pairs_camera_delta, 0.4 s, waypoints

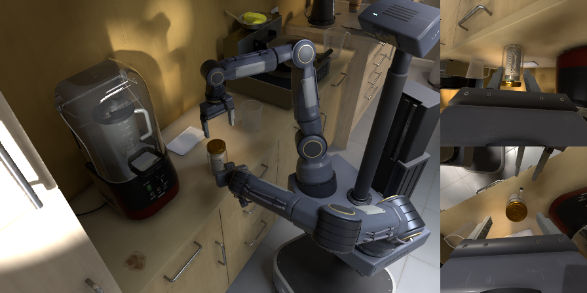R -3 -66 1176, 9 75 66, -81 44 -39, 98. L 21 92 1186, -20 -7 98, -95 25 -18, 44. Base. Camera 957, -8 -75 -66

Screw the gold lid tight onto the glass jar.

done
